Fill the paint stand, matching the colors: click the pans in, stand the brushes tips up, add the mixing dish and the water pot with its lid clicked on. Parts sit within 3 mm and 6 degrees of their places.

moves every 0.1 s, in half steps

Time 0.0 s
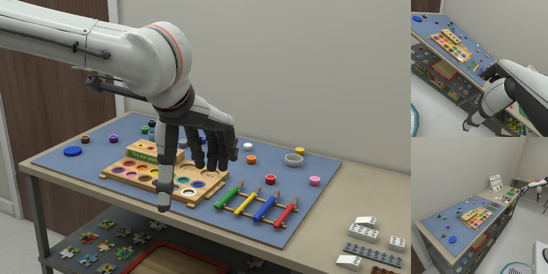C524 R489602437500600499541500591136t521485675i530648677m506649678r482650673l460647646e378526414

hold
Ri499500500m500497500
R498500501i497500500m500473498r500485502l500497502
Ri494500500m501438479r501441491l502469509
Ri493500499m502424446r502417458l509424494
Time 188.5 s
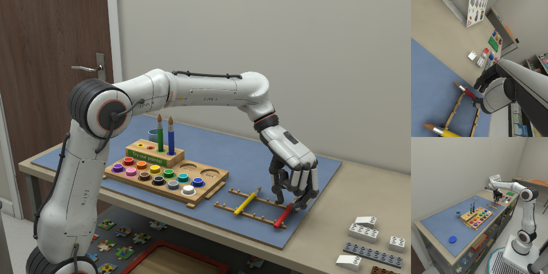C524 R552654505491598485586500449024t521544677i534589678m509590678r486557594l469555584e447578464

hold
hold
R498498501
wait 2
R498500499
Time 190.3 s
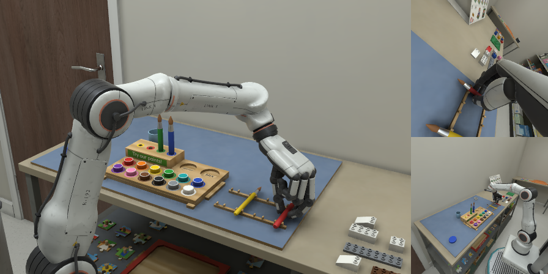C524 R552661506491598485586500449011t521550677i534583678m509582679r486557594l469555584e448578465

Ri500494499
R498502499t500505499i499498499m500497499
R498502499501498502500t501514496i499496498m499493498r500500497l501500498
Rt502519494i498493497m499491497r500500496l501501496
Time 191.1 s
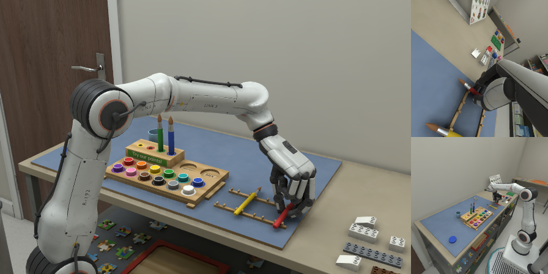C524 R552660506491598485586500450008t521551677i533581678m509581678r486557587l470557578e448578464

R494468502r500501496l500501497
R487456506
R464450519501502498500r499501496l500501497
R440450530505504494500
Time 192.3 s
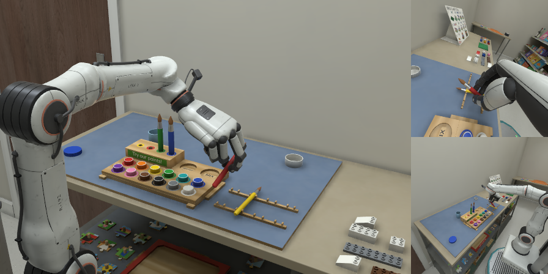C524 R513638528529594517575488435008t521551677i533581678m509581678r486560580l469559572e423573444

R429486535524510474500
R431488535522510477500
R431488537524510476500
R433490536524510476500
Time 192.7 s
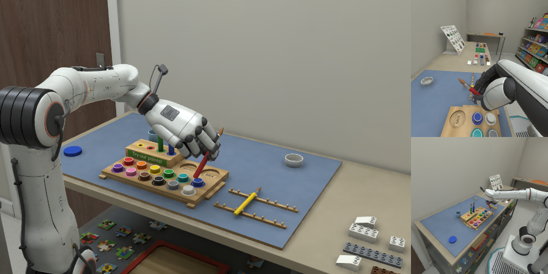C524 R499634536549582530567486427008t521551677i533581678m509581678r486560580l469559572e422573439

R433492536524512476500
R434492538524510476500
R433494540524510476500
R433494542524510474500
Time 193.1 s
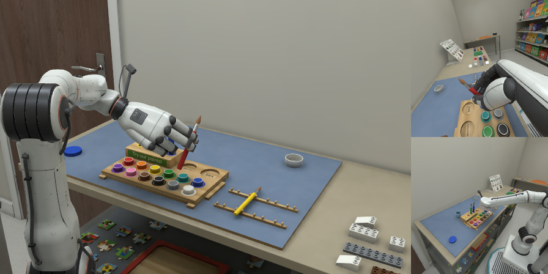C524 R485631545566564538558489419008t521551677i533581678m509581678r486560580l469559572e424573444

R432494545524510474500
R432496547524510474500
R431496549524510474500
R428496554524510474500
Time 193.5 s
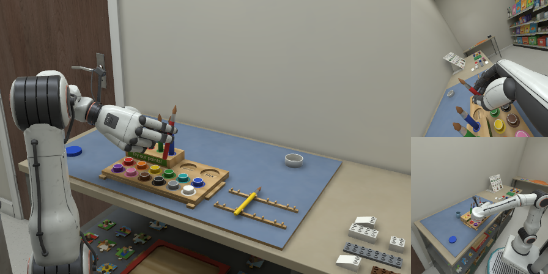C524 R470628556580543542549493413008t521551677i533581678m509581678r486560580l469559572e421574459

R424498562524510474500t501518494m499490495r499501499
R426500567522510475500
R429502573519508478500
R444506572516504483500
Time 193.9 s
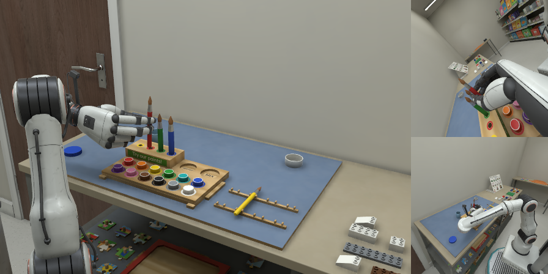C524 R454627571589522540541499409008t521551677i533581678m508580678r485561579l469559572e413581481

R468512563509502489500
R494516550
R509512531
R515510516
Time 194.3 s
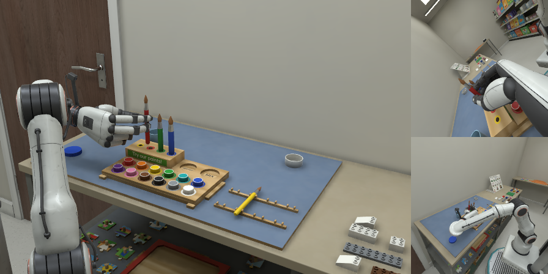C524 R453630580590518540540500408008t521551677i533581678m508580678r485561579l469559572e409588492

R512504507
R507502502
hold
hold
hold
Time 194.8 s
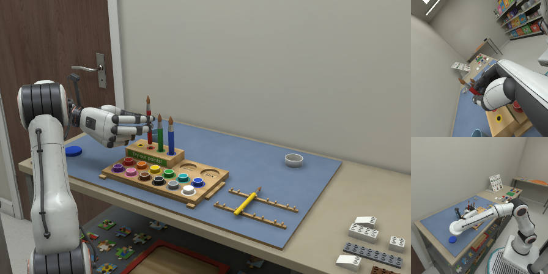C524 R454631581590518540541500409008t521551677i533581678m508580678r485561579l469559572e409588493

hold
hold
hold
R503500495
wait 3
R501500498
R502504499498500499500
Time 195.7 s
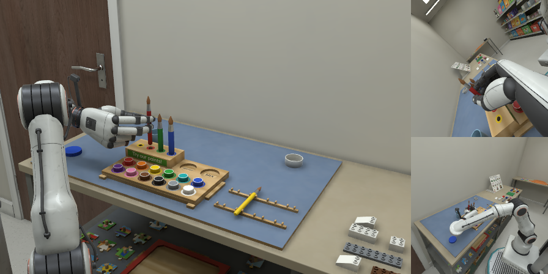C524 R454631581590518540541500409008t521551677i533581678m508580678r485561579l469559572e409588493

R502508499495500497500
R501510498
R501510498t500518495m500489495r500501500
R501508498500500500500
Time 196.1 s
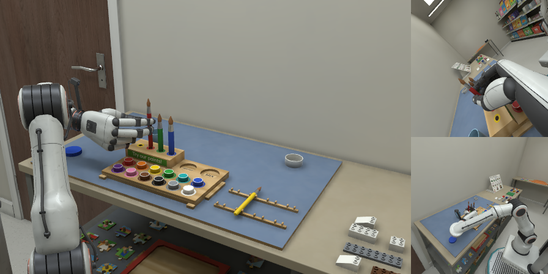C524 R454633581590518540541497409008t521551677i533581678m508580678r485561579l469559572e409589494

R501508498
R501508498
R501510498
R501498498
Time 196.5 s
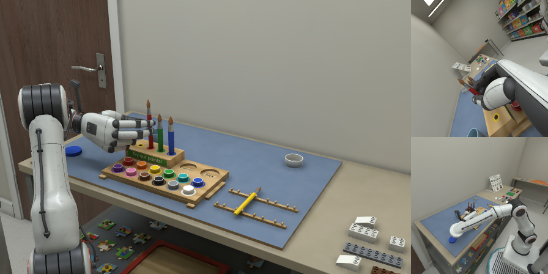C524 R454635581590517540541497409008t522551677i533581678m509580678r486561579l469559572e409589495

hold
hold
hold
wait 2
R501496498
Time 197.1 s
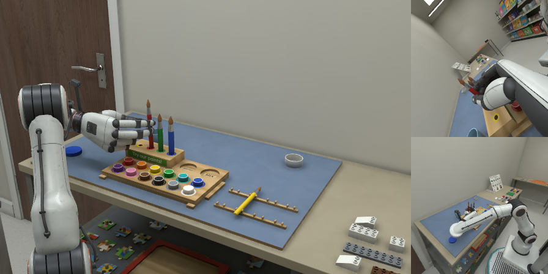C524 R454634581590518540541497409008t522551677i533581678m509580678r486561579l469559572e409589494

R501494498
R499494498501500502500
R499496496501500504500
R499498496504500505500
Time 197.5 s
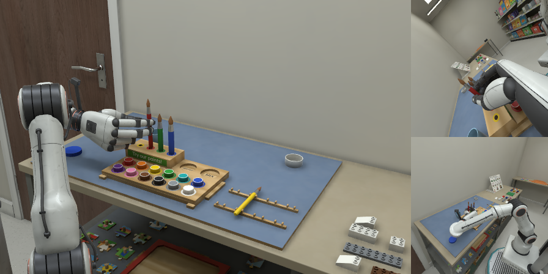C524 R454634581590519540541498409008t522551677i533581678m509580678r486561579l469559572e409589494

R499496498
R499498498501500504500
R501504498501500502500t498518494i499493498
R501508498
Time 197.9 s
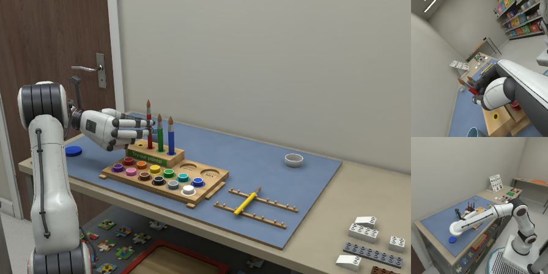C524 R454635581589520540541500409008t521551677i533581678m509580678r486561579l469559572e409589494

R501510498
R501508498
R501508498
R501508498
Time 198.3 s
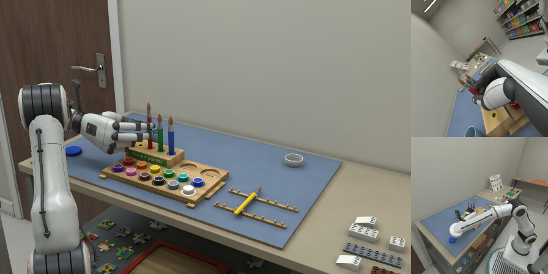C524 R454637581589520540541500409008t521551677i533581678m509580678r486561579l469559572e409589494

R501508498
R499508496
R499508496
R501508498
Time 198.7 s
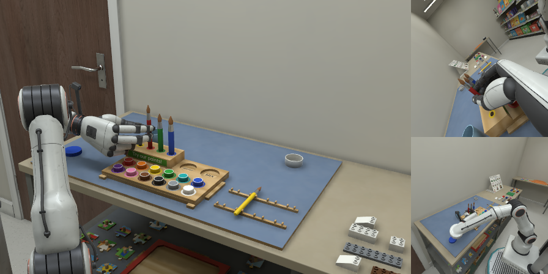C524 R454639581589520540541500409008t521551677i533581678m509580678r486561579l469559572e409590495

R501508498
R501508498
R501508498
R501508498t499509497i499496498m500494497
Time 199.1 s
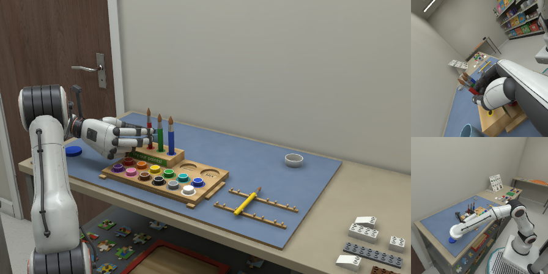C524 R454641581589520540541500409008t521551677i533581678m509580678r486561579l469559572e408590496

R501504498t501500500i500499500m500499500
R501502498t500499500i500501500m500501500
Rt500499500i500502500m500502500
Rt499499500i500503500m500502500
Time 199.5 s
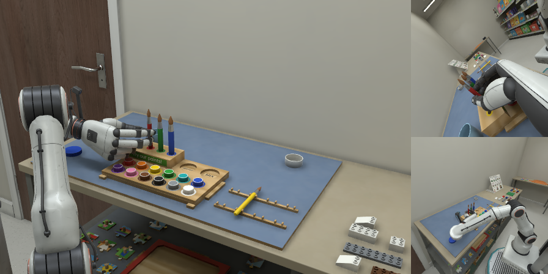C524 R454642581589520540541500409013t522548678i533582678m509582678r486561579l469559572e408590496

Rt500498500i500503500m500503500
Rt500494499i500506500m500507500r500497504l501498505
Rt500496499m500505500r500496505l500498504
Rr500498508l501498508
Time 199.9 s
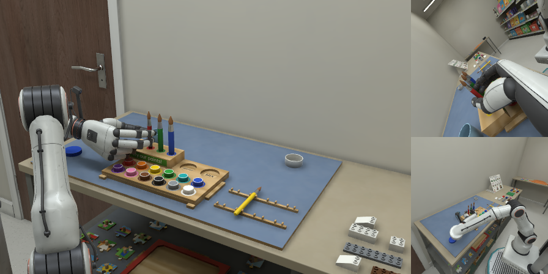C524 R454642581589520540541500409023t521544677i533588678m509588678r486558584l469557576e408590496

Rr500499505l500499505
Rr500500504
Rr500500503l500500502
Rr500500503l501500502
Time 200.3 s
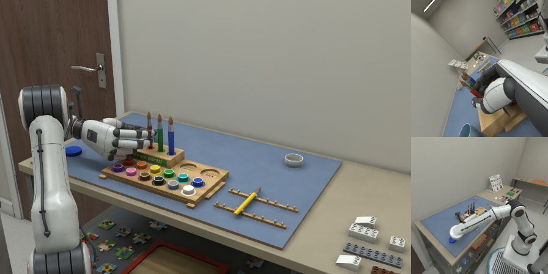C524 R454642581589520540541500409023t521544677i533589678m509588678r486558590l469556581e408590496

Rr500500503l501500502
Rr500500503l501500502
hold
Rl501499502
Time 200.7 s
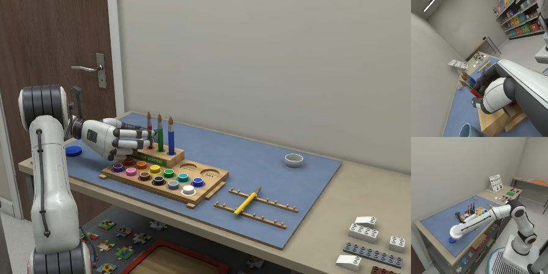C524 R454642581589520540541500409023t521544677i533589678m509588678r486557593l470556584e408590496

hold
R499496496
R490492493
R480484487
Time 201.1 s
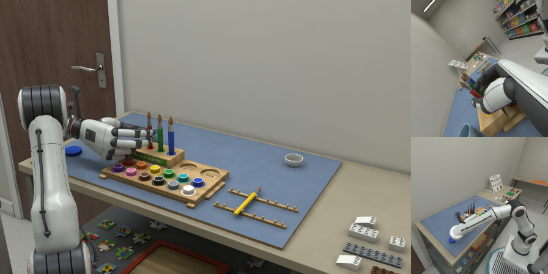C524 R453641581589520540541500409023t521544677i533589678m509588678r486557594l470555585e408590496

R470476484
R467474478t500501500i500499500
R473476479
R483478478
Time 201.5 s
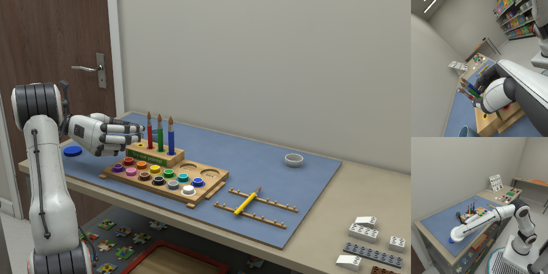C524 R446636577589521540541500409022t521544677i533588678m509588678r486557594l470555585e406588492

R497484476500500500500
R508484469497498503500
R526484455491496511500
R546482443484494517500
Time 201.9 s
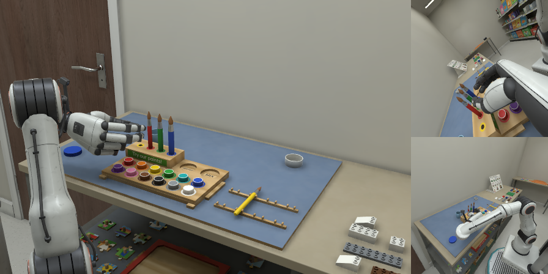C524 R449633569587528542544498410022t521545677i533588678m509588678r486557594l470555585e409583484

R561486438479492523500
R566490441478490525500
R568494447477490528500
R567496451475490528500
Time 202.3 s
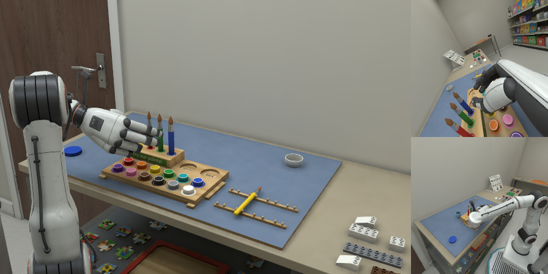C524 R462633557576550542553492415022t521545677i533588678m509588678r486557594l470555585e418575464

R568498455475490528500
R565500460475490528500
R565500465475490528500
R563502465475488528500
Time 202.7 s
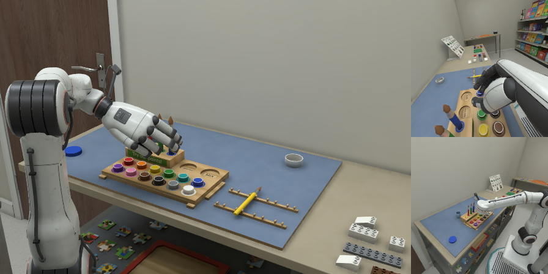C524 R474634549561570537561489421022t521545676i533588678m509588678r486557594l470555585e423573449

R563502467476488526500
R563502467476490526500
R564504469474490526500
R566506470476488526500
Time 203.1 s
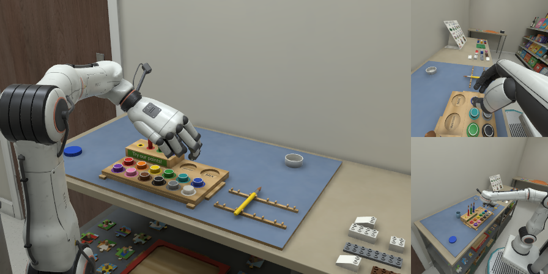C524 R488637540539588526571489431022t521545676i533588678m509588678r486557594l470555585e423573442

R566508470476488526500
R568510470476488526500
R571512471476488526500
R575514470474488526500
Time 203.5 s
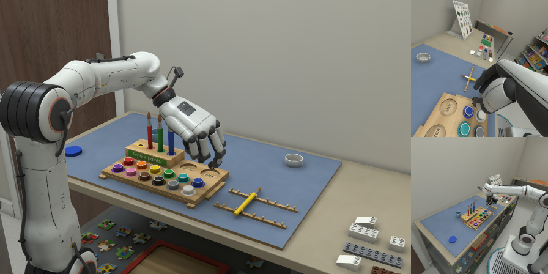C524 R502640533517598511580493440022t521545676i533588678m509588678r486557594l470555585e424573445

R576518468476490524500
R580524466476490524500
R587532462476488524500
R589536462479490521500
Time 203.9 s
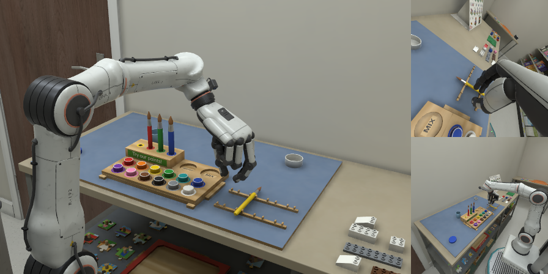C524 R519646524497600494585499448022t521545676i533588678m509588678r486557594l470555585e430574456

R570536469489494512500
R549534475
R527526484
R512520492499500496500
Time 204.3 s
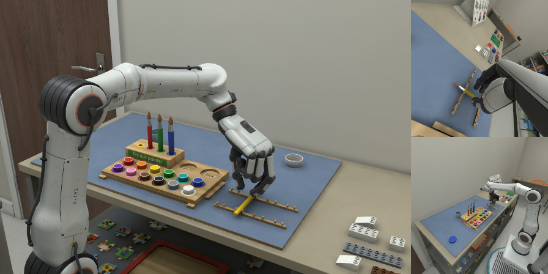C524 R528653520493599490586501449022t521545676i533588678m509588678r486557594l470555585e436575460

R506512498
R501506498
hold
hold
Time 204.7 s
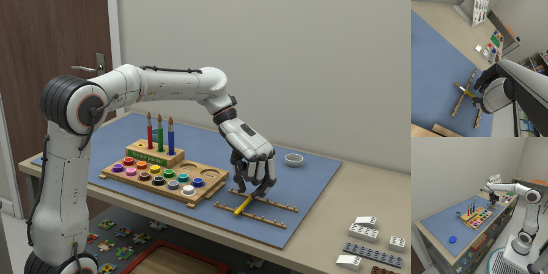C524 R529654520494599490586500449022t521545676i533588678m509588678r486557594l470555585e436575460

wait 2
R498498501
hold
R498500501
hold
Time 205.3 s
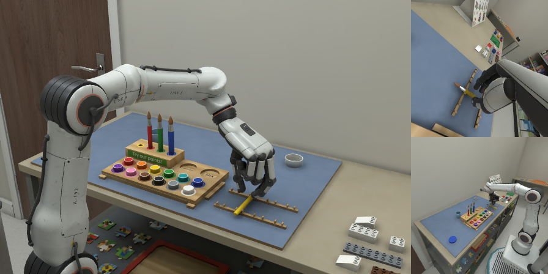C524 R528654520494599490586500449022t521545676i533588678m509588678r486557594l470555585e436575460

hold
hold
R500504500
R500512500
R498520499
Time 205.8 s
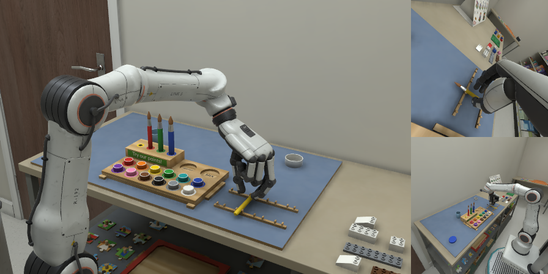C524 R529656520494599490586500449022t521545676i533588678m509588678r486557594l470555585e436575461

R498522499
R499520498
R499516498t500502500i500496500m500497500
R499510498t500504500i500494500m500495500
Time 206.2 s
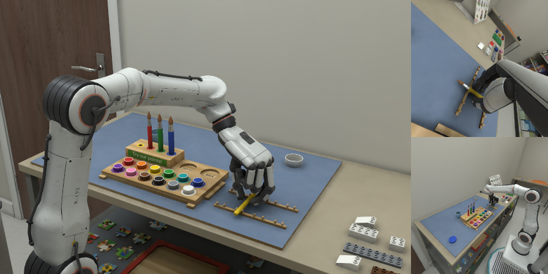C524 R528661520494599490586500449021t521545677i533587678m509588678r486557594l470555585e437575461

R499504498502502499500t500504500i500494500m500495500
Rt500504500i500494500m500494500
R501500498t500504500i500494500m500495500
Rt500504500i500493499m500494500
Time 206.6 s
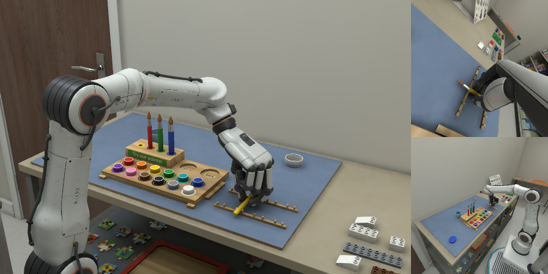C524 R529661520495599490586500449010t522550677i534580679m509581678r486557594l470555585e437575461

Rt500503499i500497499m500498499
Rt501510497i499495498m499496498r500500497l500501497
Rt501516494i498492496m499494496r500500496l501500496
Rt502518494i498491496m499493496r500500496l501501496
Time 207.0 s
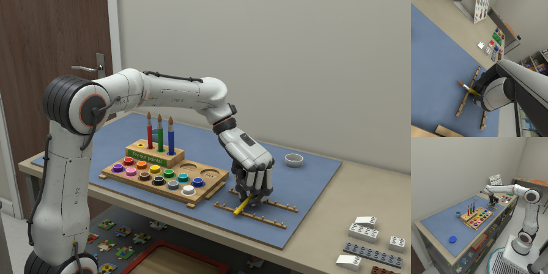C524 R529661520494599490586500449007t521551676i534579678m509579678r486557590l470556581e437575461

Ri498490496m499492496r500500496l501501496
Ri498490497r500500496l501501496
R499492498r500501496
R498482501r500501496l500501497
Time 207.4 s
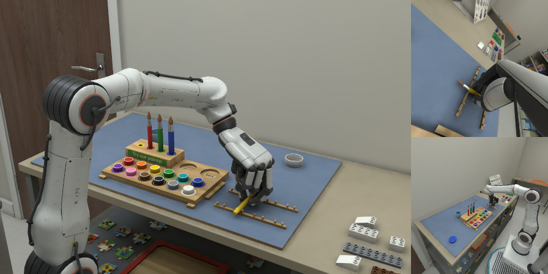C524 R529660520494599490586500449007t521551676i534579678m508579678r486558585l470557577e437575461

R496468501
R489456505r499501496l500501497
R469450515501500498500
R445450526507502494500m500492497r499501497l500501498
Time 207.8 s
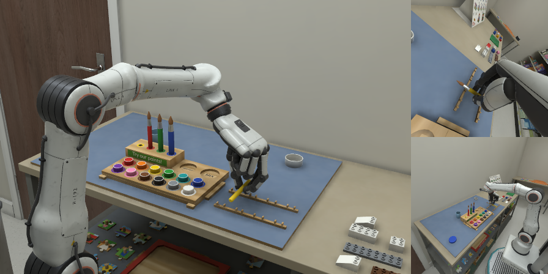C524 R524651523496600492586499448007t521551676i534579678m508579678r486559581l470558574e435575459

R428454533514506485500
R421458536521508479500r500502498l500501499
R420466534522510477500
R427472529522510477500
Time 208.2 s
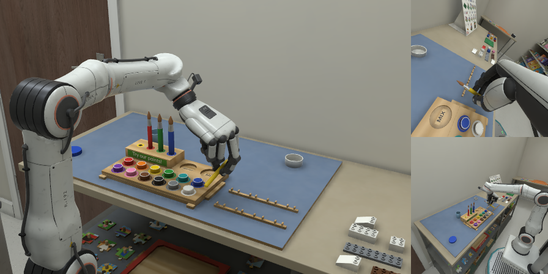C524 R508642531513599507582493442006t521551676i534578678m509579678r486560580l469559573e426573450

R432478530524510476500
R434480530524510476500
R436482529524508476500
R437484529523508479500
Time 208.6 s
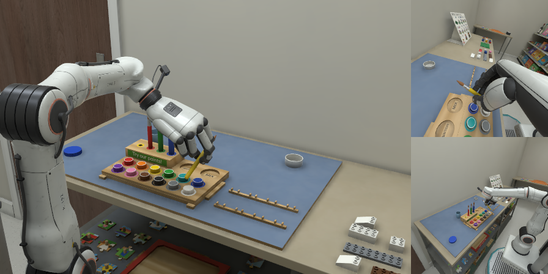C524 R494637539533591523576489435006t521551676i534578678m509579678r486560579l469559572e423573442

R442488529523510479500
R442490529524510476500
R442490529524510476500
R442490531524508476500
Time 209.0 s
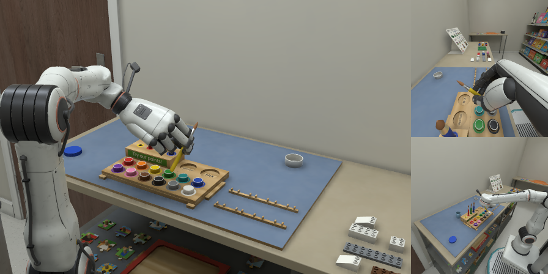C524 R482634546552578536568488428006t521551676i534578678m509579678r486560579l469559572e424573442

R444492531522508477500
R444492531522510477500
R444494535524510476500
R442494538524508474500
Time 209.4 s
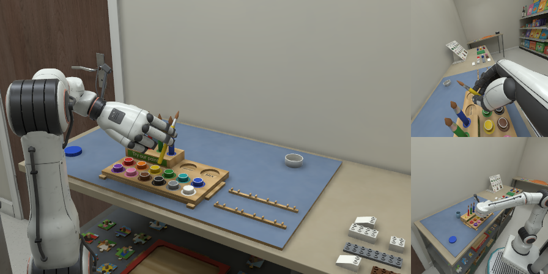C524 R470631554567559544561490421006t521551676i534578678m509579678r486560579l469559572e423573451

R444494537524508474500
R443496540524510476500
R442498544524510476500
R439496549524510474500
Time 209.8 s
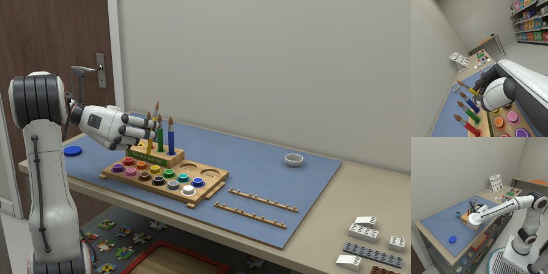C524 R457629563580537547553494415006t521551676i534578678m509579678r486560579l469559572e417575465

R437498556524508474500
R437500562524508474500
R444502566521508477500
R457508567516506483500
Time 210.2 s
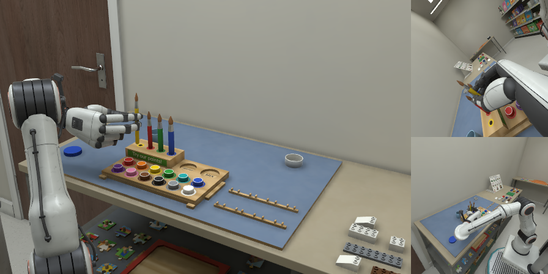C524 R444627577588515546546500411006t521551676i534578678m509579678r486560579l469559572e408584485

R481512557507502490500
R501514546
R513512530
R515510516
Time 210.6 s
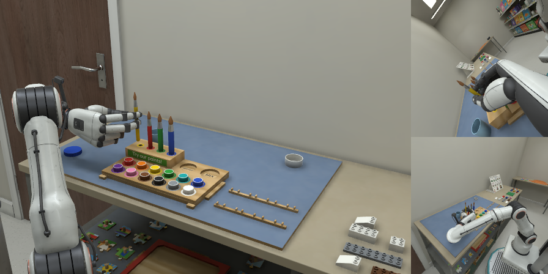C524 R444630586589511545545500411006t521551676i534578678m509579678r486560579l469559572e405591496

R512506507
hold
R504500499
hold
hold
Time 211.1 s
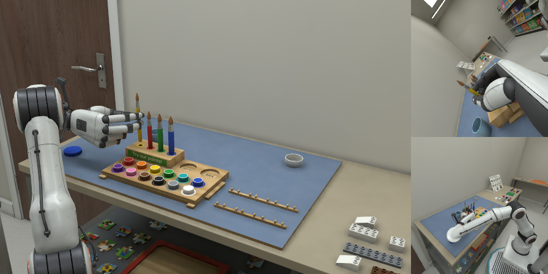C524 R445631587588511546546500411006t521551676i534578678m509579678r486560579l469559572e405591496

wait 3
R503498495
hold
hold
R501498498
hold
hold
R501502498502500501500
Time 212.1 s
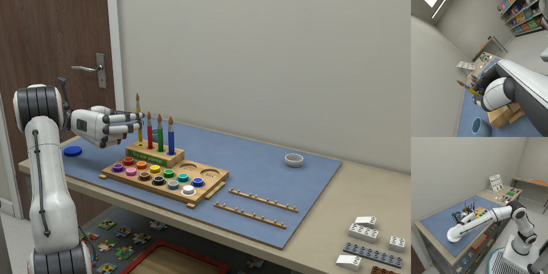C524 R445631586588512546546500411006t521551676i534578678m509579678r486560579l469559572e405591496

R501508496504500501500
R503510495504500501500
R501510498502500501500
R501508498
